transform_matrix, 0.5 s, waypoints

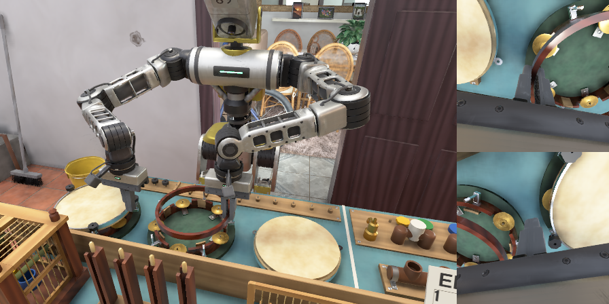R 475 -191 895, 0 1 -100, -6 -100 -1, 0. L 439 76 895, 0 0 -100, 1 -100 0, 8. Base. Camera 998 214 1398, -85 -21 -48, -25 97 0
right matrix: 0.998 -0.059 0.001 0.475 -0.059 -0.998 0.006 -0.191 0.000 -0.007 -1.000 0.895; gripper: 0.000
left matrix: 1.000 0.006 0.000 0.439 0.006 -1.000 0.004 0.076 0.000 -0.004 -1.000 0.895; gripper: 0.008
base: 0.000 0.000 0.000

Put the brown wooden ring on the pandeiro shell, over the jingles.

right matrix: 1.000 0.005 0.000 0.469 0.005 -1.000 -0.001 -0.205 0.000 0.001 -1.000 0.895
left matrix: 1.000 0.005 0.002 0.439 0.005 -1.000 -0.002 0.065 0.002 0.002 -1.000 0.886; gripper: 0.000
